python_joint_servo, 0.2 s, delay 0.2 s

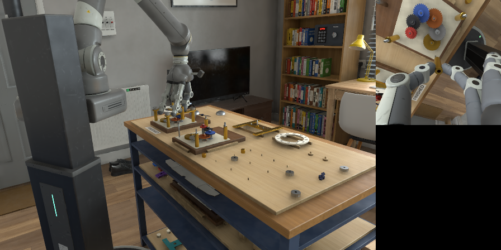R joints -22 23 -65 135 17 47 107, 334 -219 172, -6 0 -100, -99 8 6, 9, tips 0 -17 176, 30 102 174, 0 15 178, -30 105 172. Torso joints 835. Base. Camera -692 -811 461, 84 46 -30, 47 -88 -5
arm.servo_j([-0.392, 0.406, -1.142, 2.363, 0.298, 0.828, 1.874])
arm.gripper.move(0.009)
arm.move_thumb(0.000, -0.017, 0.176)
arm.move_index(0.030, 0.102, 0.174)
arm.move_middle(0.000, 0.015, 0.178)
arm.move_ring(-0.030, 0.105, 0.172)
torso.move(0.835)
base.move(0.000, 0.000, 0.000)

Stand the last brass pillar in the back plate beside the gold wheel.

arm.servo_j([-0.455, 0.401, -1.144, 2.390, 0.314, 0.812, 1.922])
arm.gripper.move(0.000)
arm.move_thumb(0.000, -0.002, 0.170)
arm.move_index(0.030, 0.107, 0.170)
arm.move_middle(0.000, -0.007, 0.168)
arm.move_ring(-0.030, 0.108, 0.170)
